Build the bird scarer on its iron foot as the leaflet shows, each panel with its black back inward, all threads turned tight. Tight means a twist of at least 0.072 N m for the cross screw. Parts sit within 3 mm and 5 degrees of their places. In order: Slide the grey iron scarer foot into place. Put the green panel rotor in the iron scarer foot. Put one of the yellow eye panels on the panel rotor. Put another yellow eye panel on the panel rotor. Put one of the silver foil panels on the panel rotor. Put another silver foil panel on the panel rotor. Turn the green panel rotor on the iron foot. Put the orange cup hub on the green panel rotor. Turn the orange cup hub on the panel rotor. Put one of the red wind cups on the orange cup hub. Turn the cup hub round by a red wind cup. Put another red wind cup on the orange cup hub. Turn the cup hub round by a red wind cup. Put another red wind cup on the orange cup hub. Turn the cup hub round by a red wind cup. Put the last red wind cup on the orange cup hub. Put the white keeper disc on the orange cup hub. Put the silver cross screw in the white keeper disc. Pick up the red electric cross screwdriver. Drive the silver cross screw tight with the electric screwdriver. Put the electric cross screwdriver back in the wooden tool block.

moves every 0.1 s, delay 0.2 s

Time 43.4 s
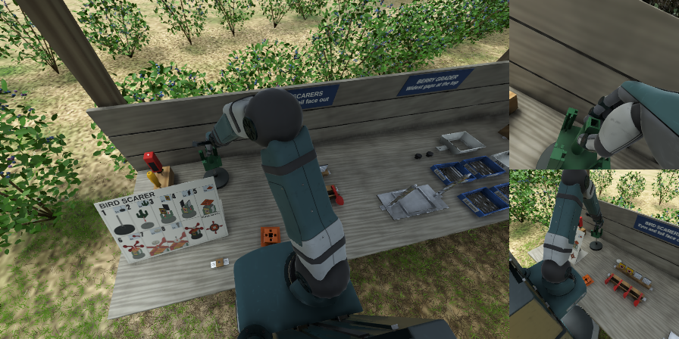C553 R447658395469595496481498598017t516528624i522559626m504561625e507551315

R498520499505482487500
R498520499506482488500
R498521498506483489500
R498520498507483490500
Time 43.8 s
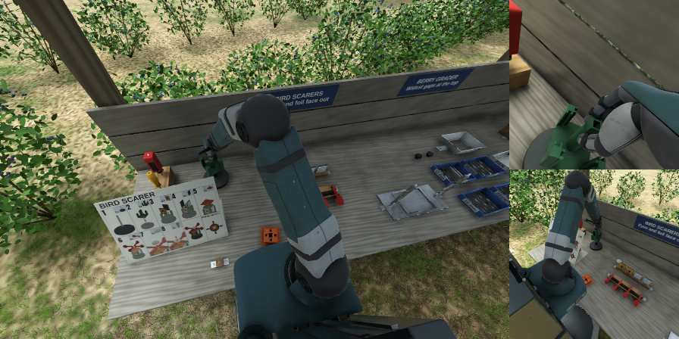C553 R447668395488599497458498591017t516528624i522559626m504561625e504556319

R499520498507485491500
R500518499504490494500
R500514499502495497500
R500508499
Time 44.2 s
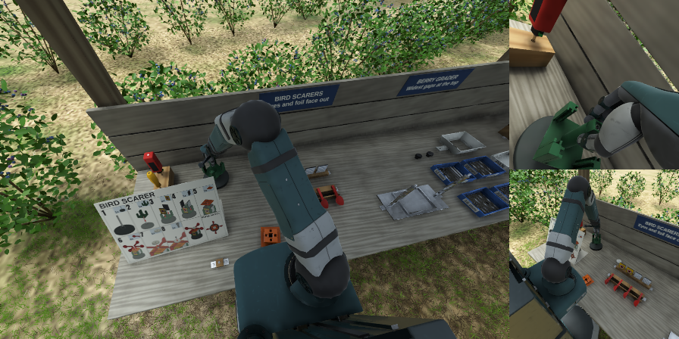C553 R447677395503600506437498578017t516528624i522559626m504561625e500560322

hold
R501500500
hold
Rt501512497i499491497m500496498
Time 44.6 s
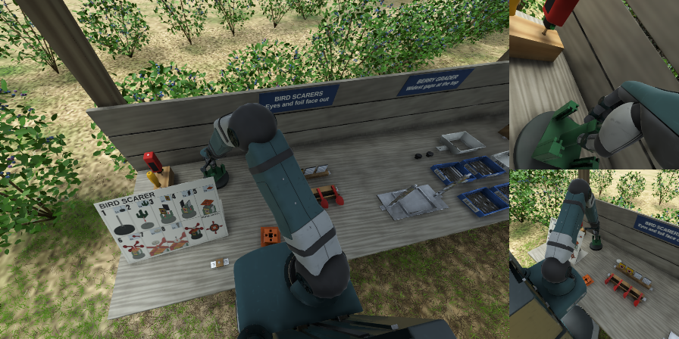C553 R446680394506600508433498575017t516528624i522559626m504561625e499563323

Rt500504499i499497499m500499499
Rt500499500i500501500m500501500
Rt500497500i500503500m500503500
Rt500495500i500505500m500505500
Rt500487500i500517499m500515500
Rt500492500i500514499m500512500
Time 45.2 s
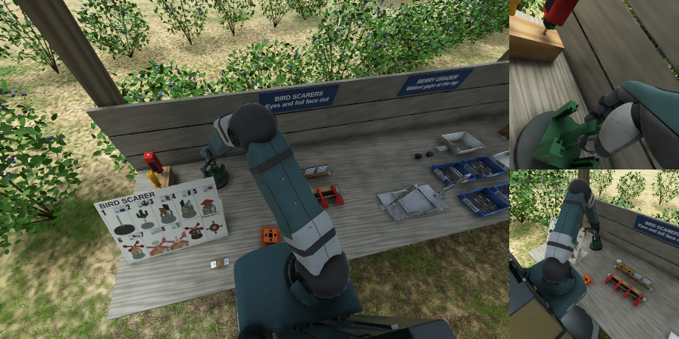C553 R447680394506600507434498575022t516526624i522562626m504563625e499563323

R500500500t499497500i499508500
hold
hold
hold
hold
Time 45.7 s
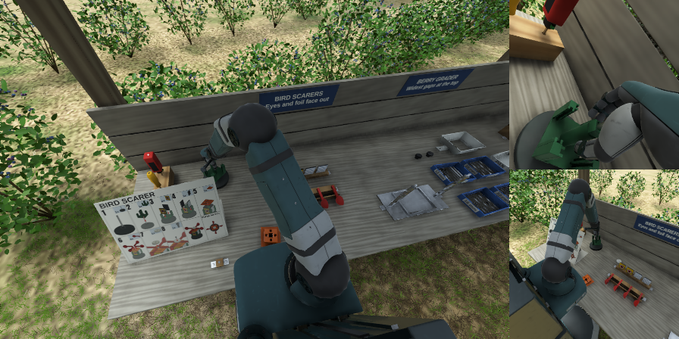C553 R447681395506600507434498575043t515518624i521576626m504576625e499563323

R500486500t500505500i500494500m500495500
R500472500
R500464500t500505500m500495500
R501466500499501500500i500497499m500499500
R505474503497506502500t500507499i500494499m500498500
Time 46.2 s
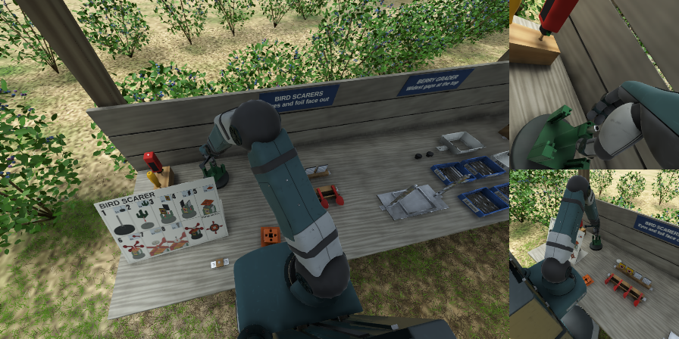C553 R447673395506600508434498575034t515522624i521570626m504571625e501559321

R511483506494512504500t500502500i500498500m500499500
R519489508490519506500t500499500i500502500
R526491509487524508500
R531493507486528508500i500502500
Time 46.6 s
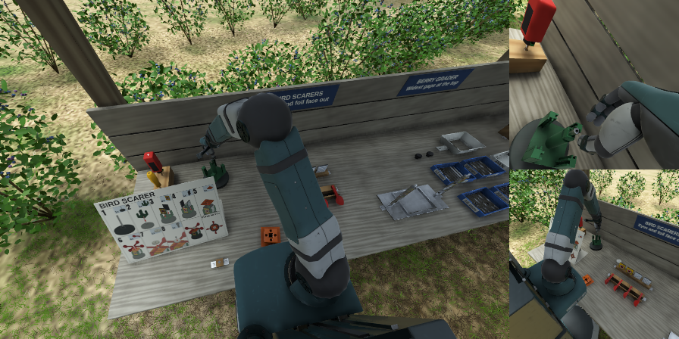C553 R450663396502600501443500582026t515527624i521566625m504569625e505554317

R534494505486529508500
R537496503485530508500
R539498501485531507500
R539500500486531506500
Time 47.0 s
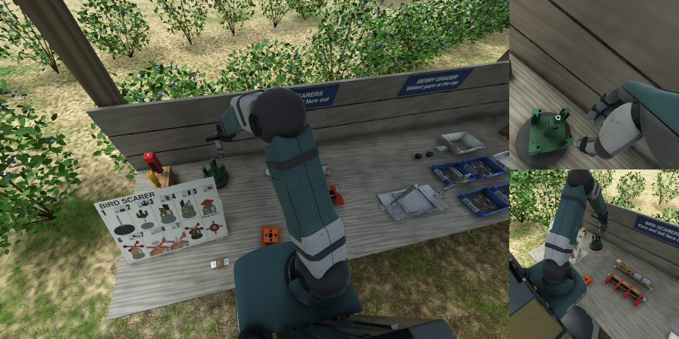C553 R462660397486597483480514597030t515524624i521569625m504569625e510552318

R540502498486531506500
R541504496486532505500
R542504496487532504500
R542506495487532503500
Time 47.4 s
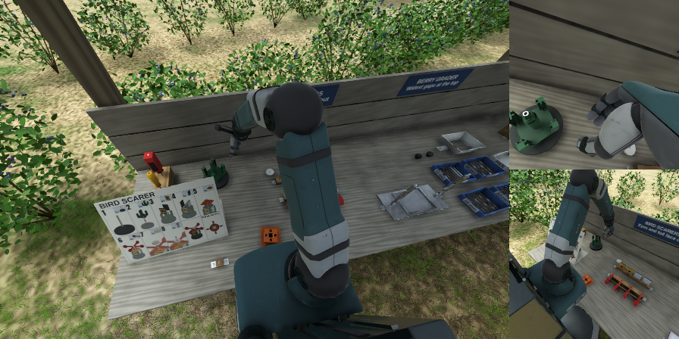C553 R475660396469591474517532593030t515524624i521569625m504569625e517549318

R542507494487532503500
R542508493488532502500
R542509492488532502500
R541510492488532501500
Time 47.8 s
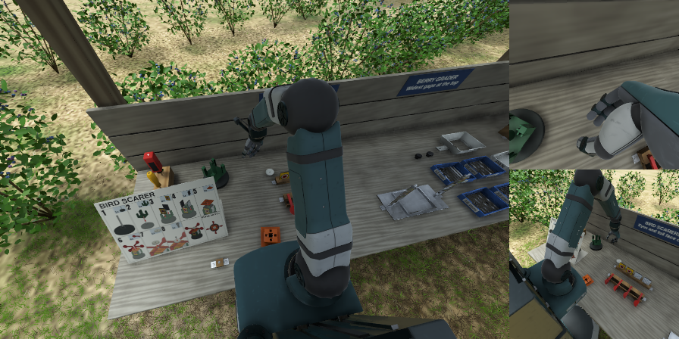C553 R494663394450583478558552563030t515524624i521569625m504569625e523548318

R541511493488533500500
R540512493488533500500
R539512493488533499500
R538512494489532498500
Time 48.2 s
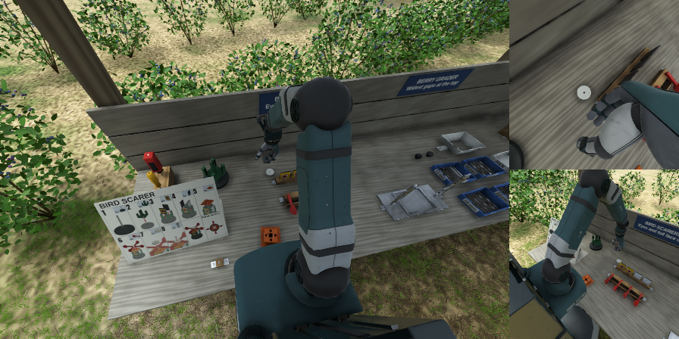C553 R508666391441580489576559526030t515524624i521569625m504569625e529549320

R538513495489532498500
R537513496489533497500
R536514496489533496500
R534514498489532495500
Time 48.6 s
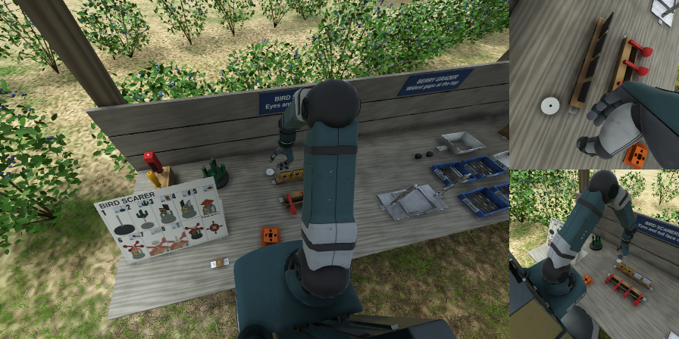C553 R527672389442581506577557472030t515524624i521569625m504569625e535552325

R534514499488532495500
R533515501488532494500
R532515503489532493500
R529515505490530492500
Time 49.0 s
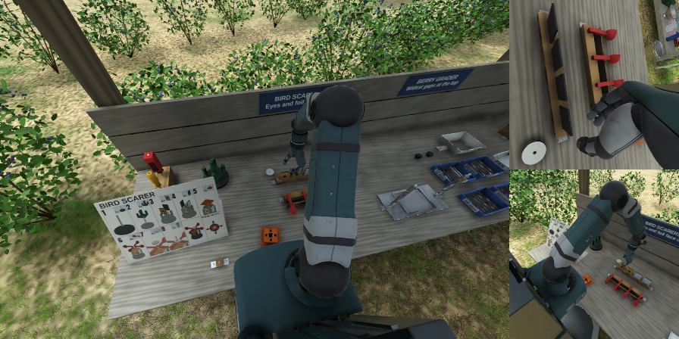C553 R544678388454587517557544430030t515524624i521569625m504569625e542558331

R526514506490527492500
R520511507492521493500
R514508506494515495500
R507504503497508497500
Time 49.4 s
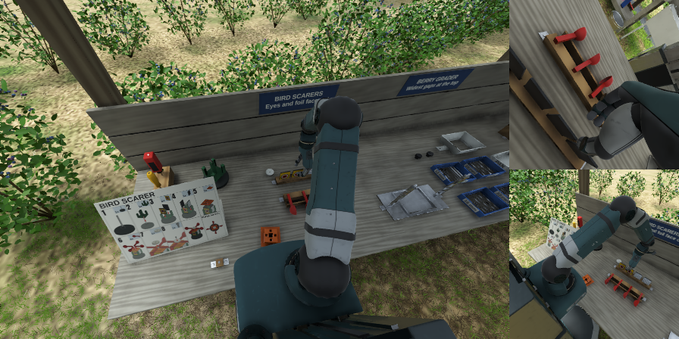C553 R557685390472594519526526407030t515524624i521569625m504569625e548568338

hold
hold
R499500500
Rt500501500i500496500m500496500
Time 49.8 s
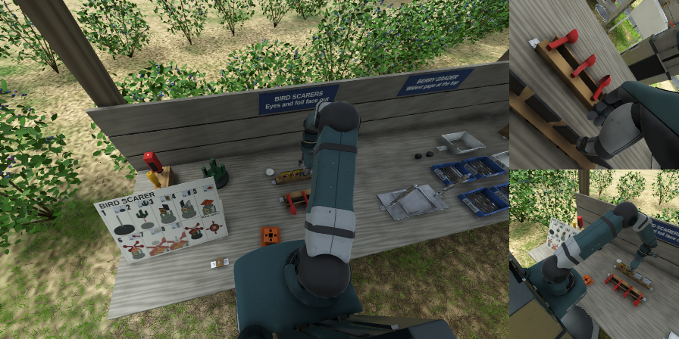C553 R560686392477596518517522404030t515524624i521569625m504569625e551573341

Ri501496501m500496501
Ri501496500
Ri500496500m500496500
Rm500496500
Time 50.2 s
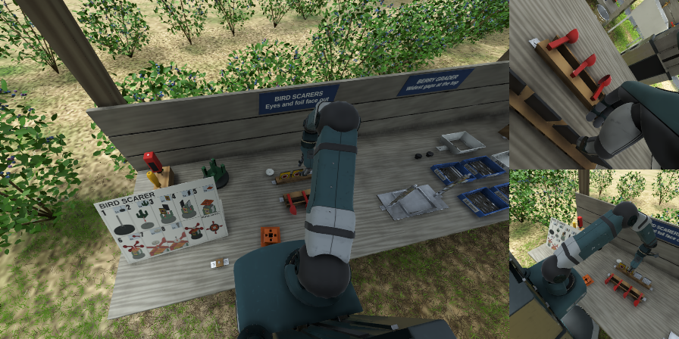C553 R560686392477596518517522404026t515525624i521566626m504566626e551573341

Ri500496500m500496500
Ri500496500m500496500
Rm500495499
Ri500496500
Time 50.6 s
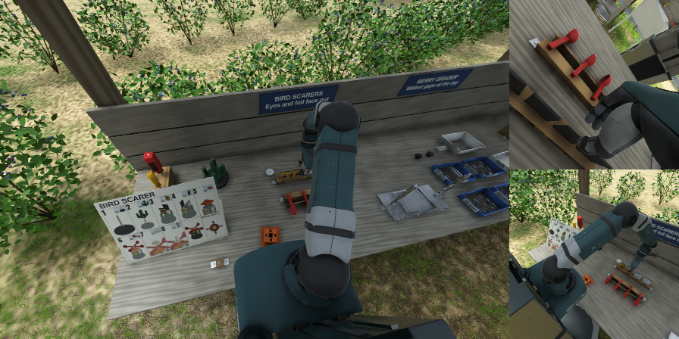C553 R560686392477596518517522404022t515525624i521562626m504562626e551573341

hold
Rm500499500
hold
hold
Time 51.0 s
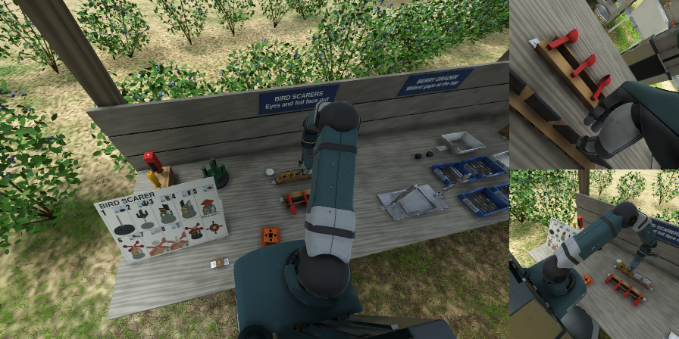C553 R560686392477596518517522404017t515525624i521557626m504557625e551573341

R500508502
R500516503500501499500
R500521503
R500520501
R500515499
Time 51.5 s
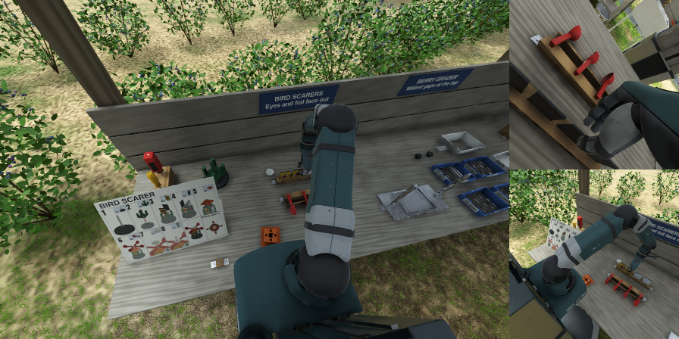C553 R560691392478596518516522404017t515525624i521557626m504557625e551576342

R500510500
R500505500
hold
hold
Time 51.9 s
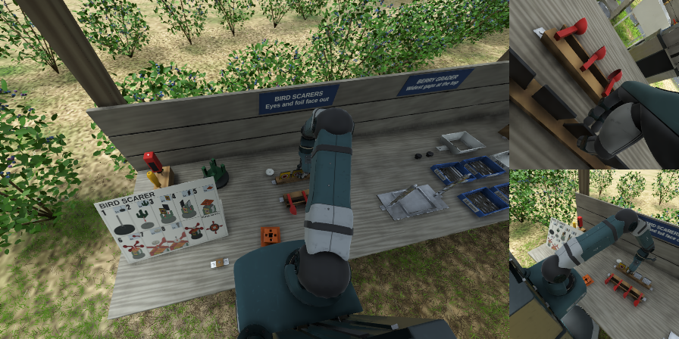C553 R560696393478596518516522404017t515525624i521557626m504557625e551580345

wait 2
Rt499504501i499493497m500493496
hold
Rt499505500i500493497m501493496
Rt501507499i500495497m501494496
hold
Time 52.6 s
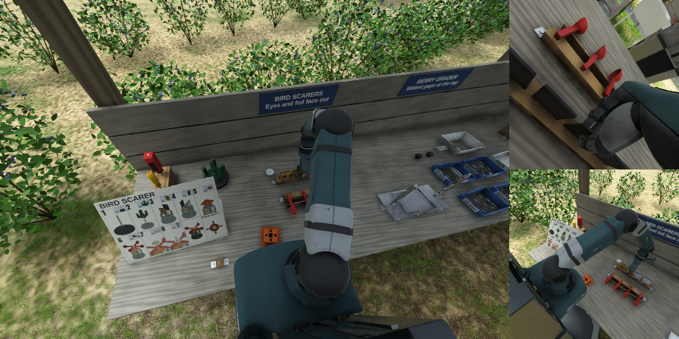C553 R560697393478596518516522404009t515528625i521552623m504552622e551580345

Rt501505500i500497498m500497497
Rt500506500i499495497m500496497
Ri499494497m500495496
Rt500509498i499493496m500494495
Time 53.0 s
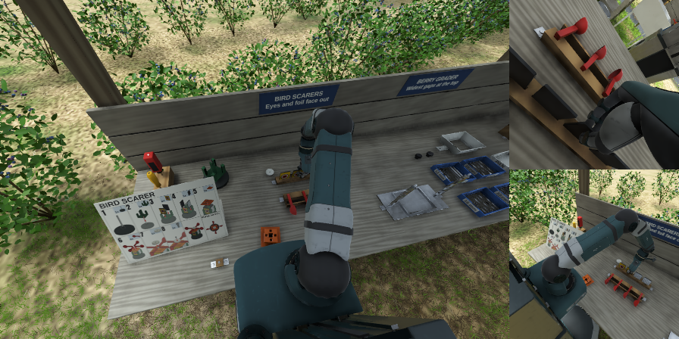C553 R560697393478596518516522404001t515532625i521548621m505547619e551580345

Rt501511497i500493496m500494495
Rt501513496
Rt501515495
R500499500
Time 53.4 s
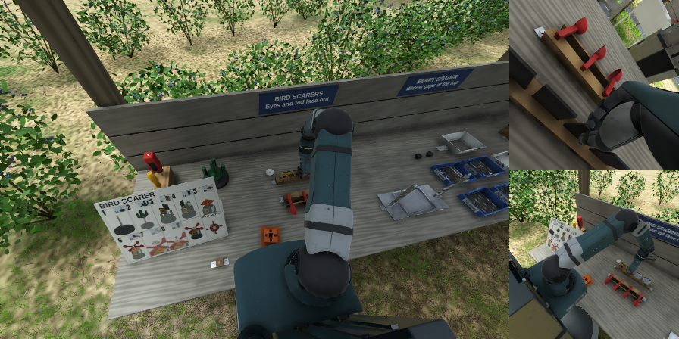C553 R560697393478596518516522404000t515531626i520545620m505545617e551580345

R500492500
R500483500
R500479500
R499480502501500500500
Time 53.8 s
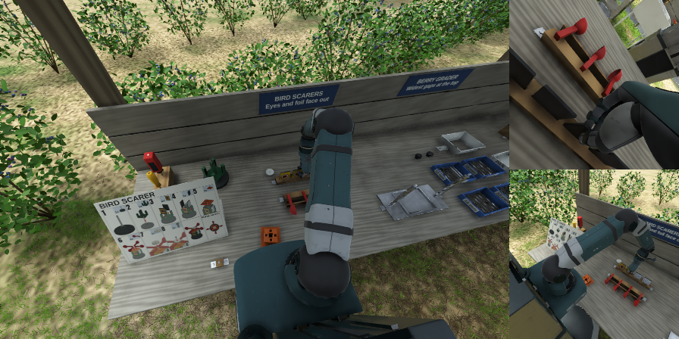C553 R559695393478596518516522404000t515532625i522545619m505545617e551579344

R493485510506500498500
R485488518511499497500
R473487520513497497500
R462483518511494498500
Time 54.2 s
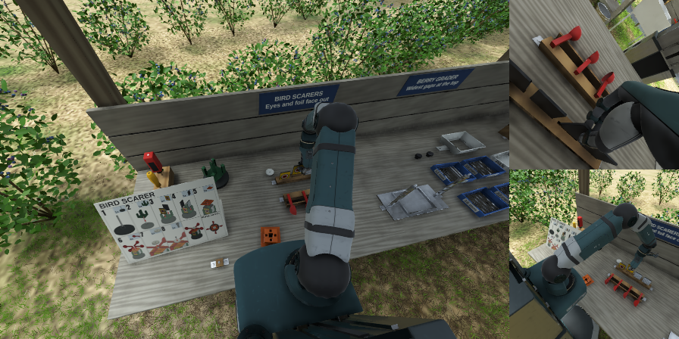C553 R558687395479595522517525405000t515532625i522545619m505545617e549574342

R453480511507491499500
R448479504503489500500
R446480498500488500500
R446481494498487500500
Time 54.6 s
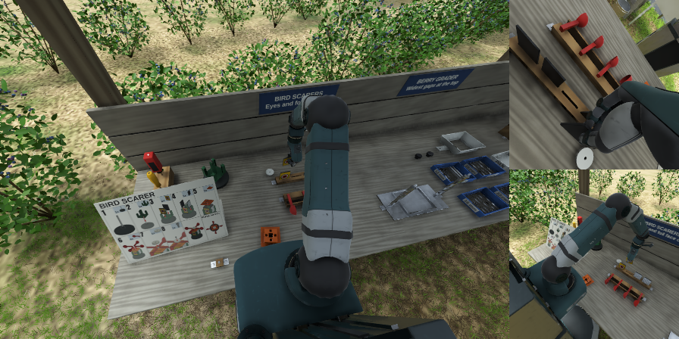C553 R543681402480592534525539411000t515532625i522545619m505545617e540567338

R446483492496486500500
R446485491494486500500
R446487490494486500500
R445488489494486499500
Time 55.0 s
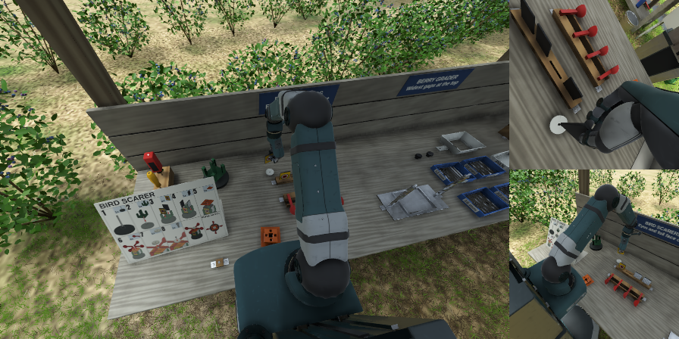C553 R519672400474592528541537417000t515532625i522545619m505545617e528563335

R445490489494486499500
R445492490494486499500
R445494491495487499500
R445496492495487499500
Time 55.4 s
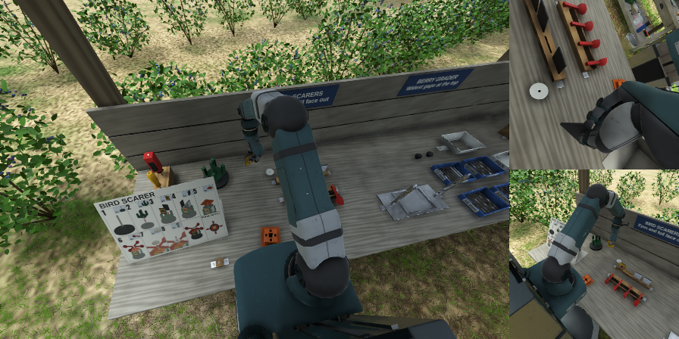C553 R494667395471595514558529424000t515532625i522545619m505545617e515565334

R446499493496488499500
R450501494497490499500
R461503497499493499500
R473503499500495500500
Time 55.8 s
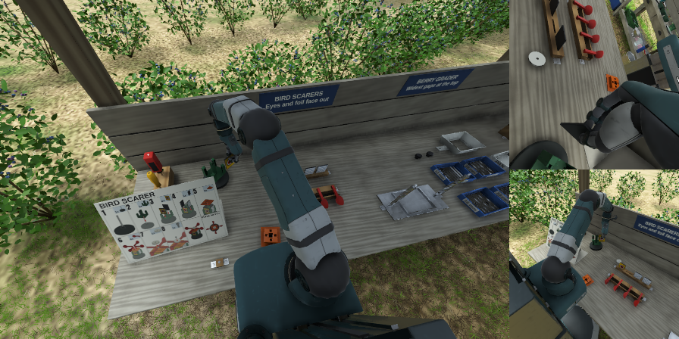C553 R473666391472596502571523433000t515532625i522545619m505545617e501574334

R487502501
hold
hold
hold
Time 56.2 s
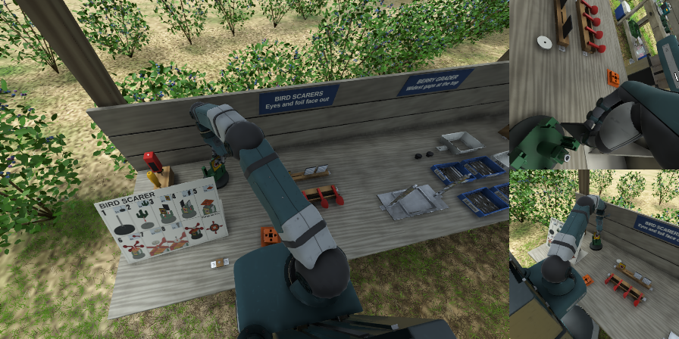C553 R457667389473596498578521440000t515532625i522545619m505545617e494582333

R501500500
hold
R500502500
R500506500501500501500
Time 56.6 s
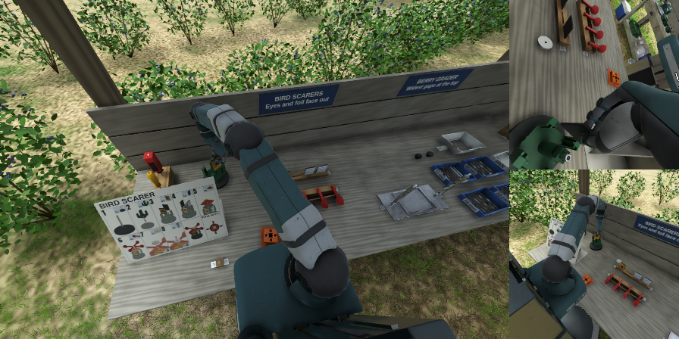C553 R457667389473596498578521440000t515532625i522545619m505545617e494582334

R500509500
R500509500
R500509500
R500508500
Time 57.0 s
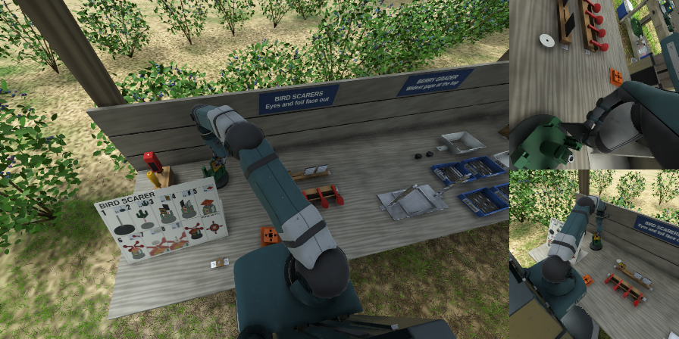C553 R457669389472596499577522441000t515532625i522545619m505545617e494582334

R500506500
hold
hold
hold
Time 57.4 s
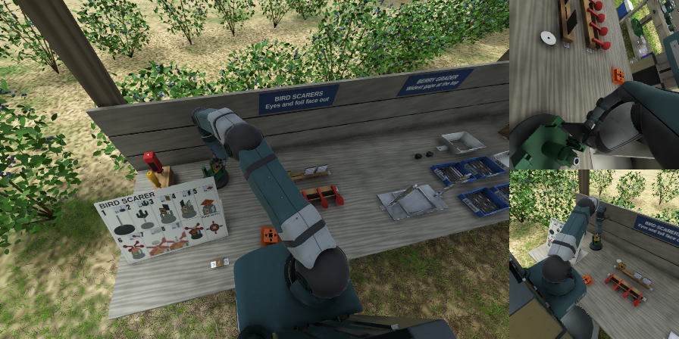C553 R457673389472596499577522441000t515532625i522545619m505545617e494584334

R501507501499499501500
R502514502498498501500
R502520502498498501500
R501521502
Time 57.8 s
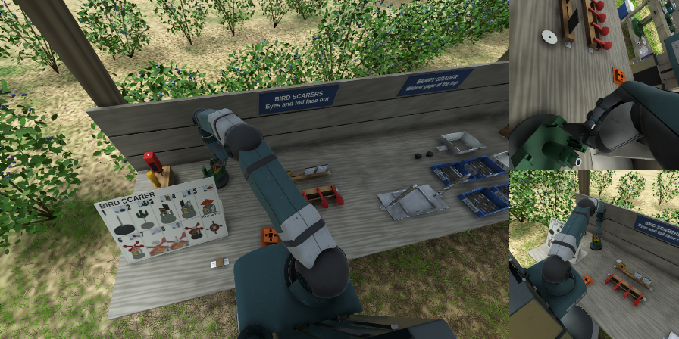C553 R457675390472596498578522441000t515532625i522545619m505545617e493584335

R501519500
R500514500
R500508500
hold
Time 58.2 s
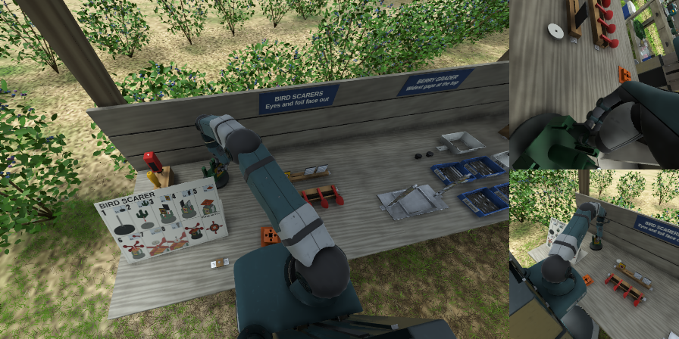C553 R458683390471596496579521442000t515532625i522545619m505545617e493590337

hold
hold
Rt500494500i501507503m501507504
Rt501494499
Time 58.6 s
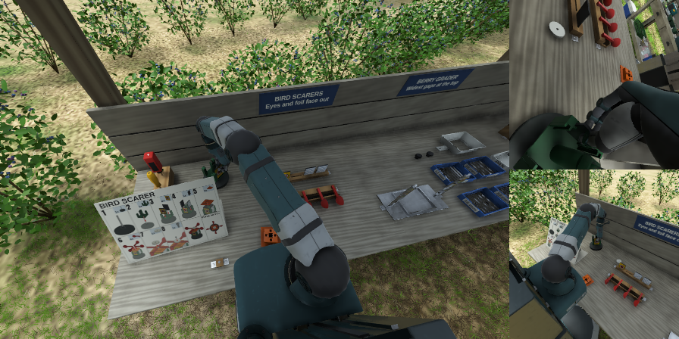C553 R458684390471596497579522442000t515532625i522545619m505545617e493591337

Ri501507503m501507504
Rt500495500i500506503m500506504
Rt500499500i499503501m499503502
Rt500501500i499502501m499502502
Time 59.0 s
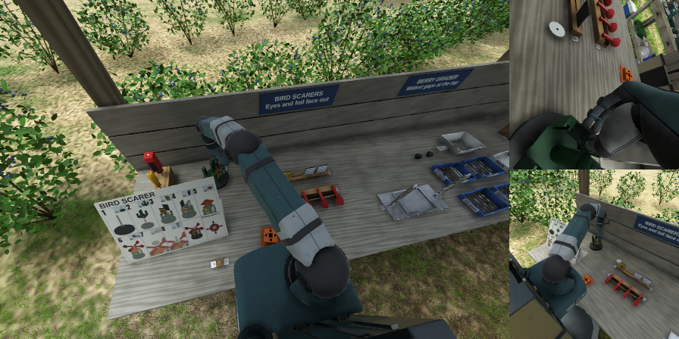C553 R458684390471596497579522442011t515526624i523552623m506553621e493591337

Rt500502500i499501501m499501502
Rt500502500m499501502
Ri499501501m499501502
Ri500501501m499501501
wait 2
R500489500
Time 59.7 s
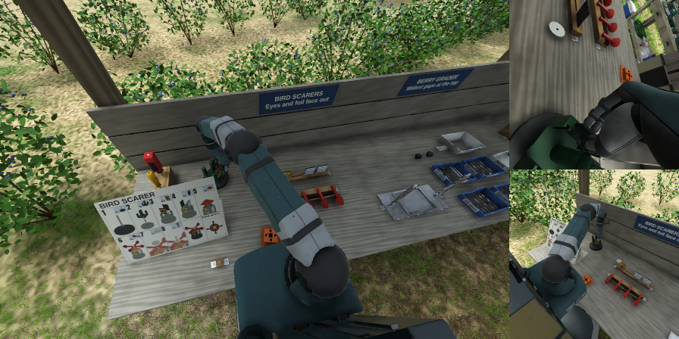C553 R458684390471596497579522442014t515527624i521557625m504557625e493591337

R500478500
R502474499
R506477499500501500500
R517483499501503500500
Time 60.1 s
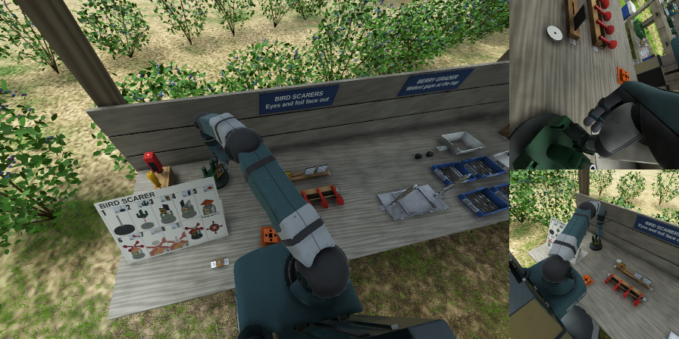C553 R458678390471596497579522442015t515527624i521557626m504557625e493589336

R528488498501506500500
R541490497501509499500
R550492496501511499500
R557495494501513499500
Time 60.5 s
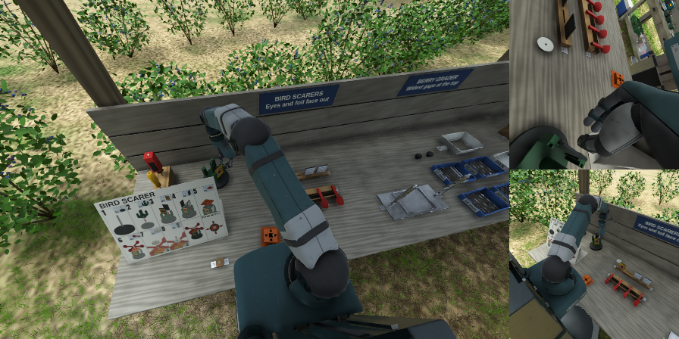C553 R465672390471596499576523439015t515527624i521557626m504557625e498579334

R559498493501515498500
R559504494500515498500
R558509495500515498500
R557513497500516498500
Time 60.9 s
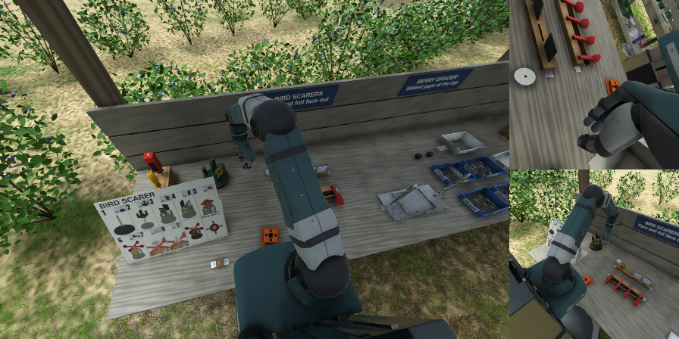C553 R488670388473596506564523426015t515527624i521557626m504557625e511566333

R556515498500516498500
R555519500500517498500
R553520501500517498500
R549520503500515498500
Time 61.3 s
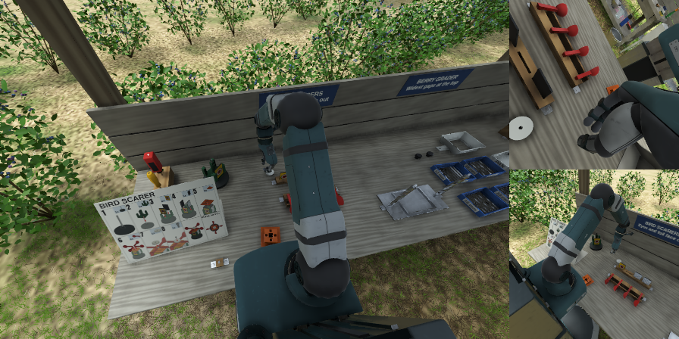C553 R517676387477597513543522412015t515527624i521557626m504557625e524563334

R543518504501513499500
R533515504501511499500
R522510503501508499500
R510506502501504499500
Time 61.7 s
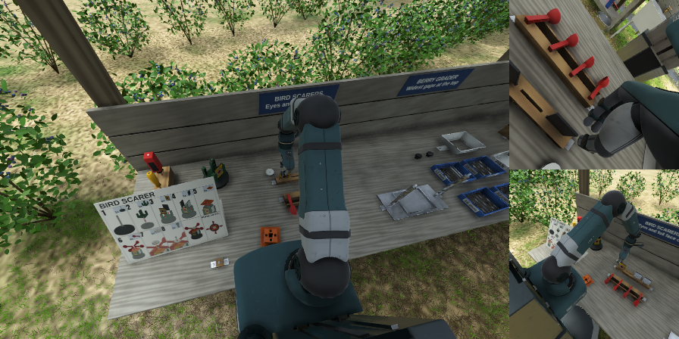C553 R538684388482597518523522405015t515527624i521557626m504557625e536567338

hold
hold
hold
hold
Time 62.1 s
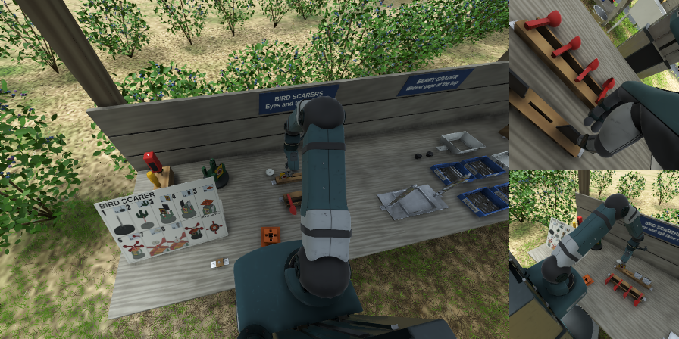C553 R542686389484597520519522404015t515527624i521557626m504557625e540569340

hold
R500508500
R500517500500501500500
R500521500
R500520500
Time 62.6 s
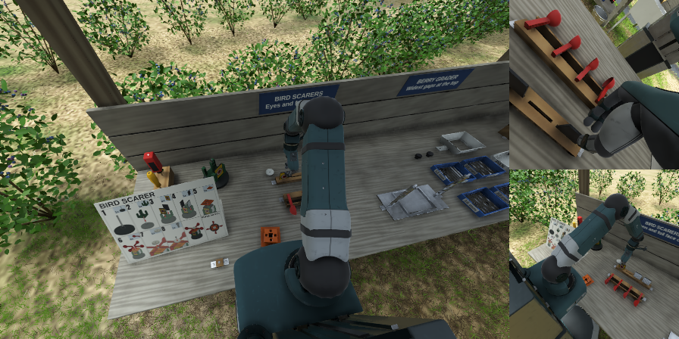C553 R542687389484597520519522404015t515527624i521557626m504557625e539570340

R500515500
R500510500
R500505500500500500500
hold
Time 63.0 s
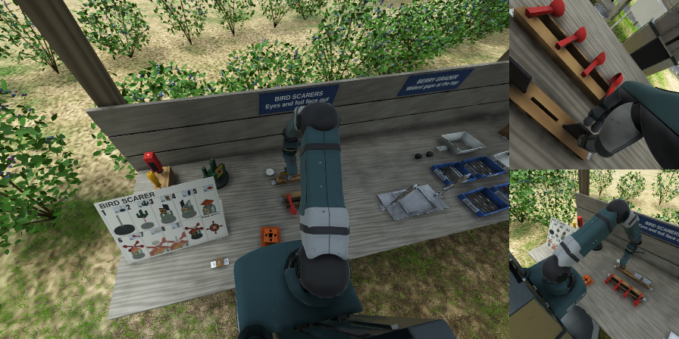C553 R542695389485597520518522404015t515527624i521557626m504557625e539575343

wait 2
Rt499505500i499493497m500493496
hold
Rt500506500m501493496
Rt500505500i500496498m501495496
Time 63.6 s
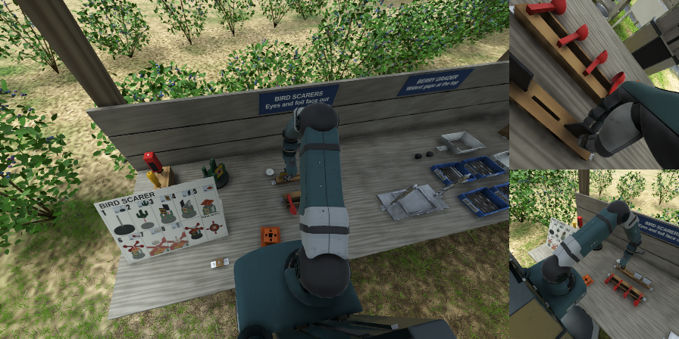C553 R542697389485597520518522404012t515528624i521555625m504555625e539575344

Rm500496497
Rt501506499i500496498m500495496
Rt501508499i500495498m500493496
Rt502510498i500495497m501494495
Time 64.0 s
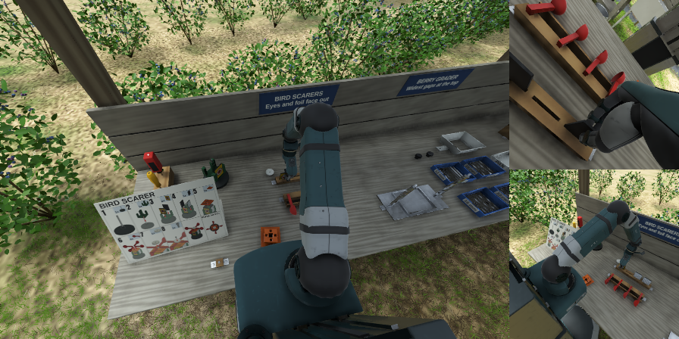C553 R542697389485597520518522404001t515533625i521549622m505548620e539575344

Rt502511497i499495497m501494495
Rm500494495
Rt500513496i499495497
hold
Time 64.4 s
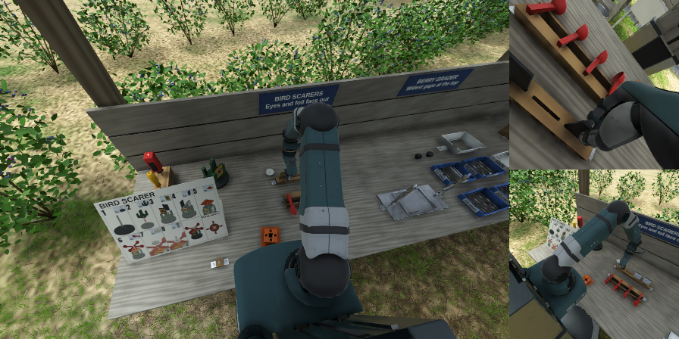C553 R542697389485597520518522404000t516533625i521547621m507547618e539575344

R500498500
R500491500
R500483499
R499480499
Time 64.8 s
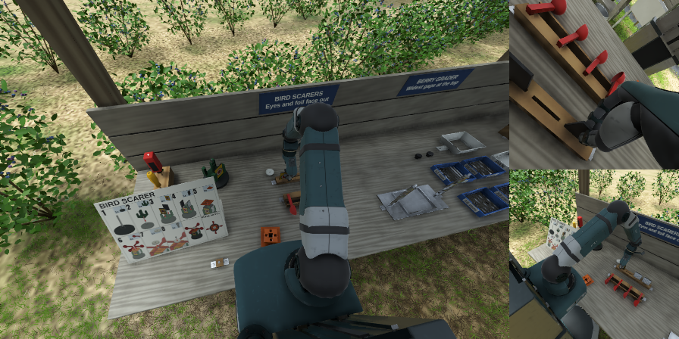C553 R542696389485597520518522404000t515532625i520546620m507547618e539575343

R498480501501498501500
R491485502503492503500
R483489503505484505500
R474489506507477507500
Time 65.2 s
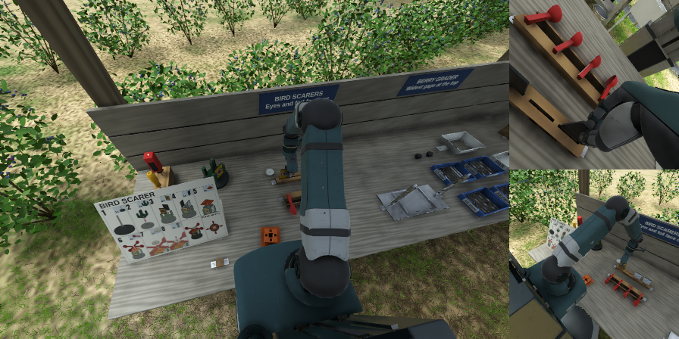C553 R542689389484597520519523405000t515532625i520546620m507547618e539570341

R469488508509472508500
R466487510510469509500
R465487510510468508500
R465486511510467508500
